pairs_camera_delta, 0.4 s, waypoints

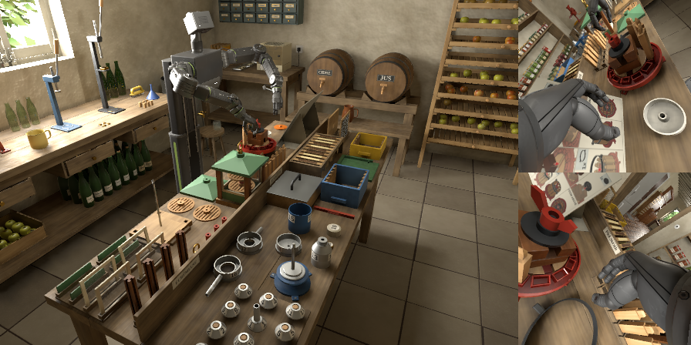R -47 -216 1938, 1 90 43, 100 -4 5, 27, tips 13 19 104, 20 59 105, 5 60 105, -8 34 55, -18 33 49. L 102 -383 2241, 2 88 48, -3 -48 88, 47, tips 12 -9 105, 20 -68 105, 5 -69 106, -8 -34 56, -18 -33 50. Base. Camera 907, -2 -88 -47

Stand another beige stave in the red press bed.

R: position x=+59 y=+97 z=-150 rotation rx=+3.1 ry=+26.8 rz=+13.2 grip=-1 thumb thumb_x=+0 thumb_y=+0 thumb_z=+0 index index_x=+0 index_y=+0 index_z=+0 middle middle_x=+0 middle_y=+0 middle_z=+0 ring ring_x=+0 ring_y=+0 ring_z=+0 little little_x=+0 little_y=+0 little_z=+0 | L: position x=+0 y=+0 z=+0 grip=+1 thumb thumb_x=+0 thumb_y=+0 thumb_z=+0 index index_x=+0 index_y=+0 index_z=+0 ring ring_x=+0 ring_y=+0 ring_z=+0 little little_x=+0 little_y=+0 little_z=+0 | base forward=+0 left=+0 turn_left=+0.0
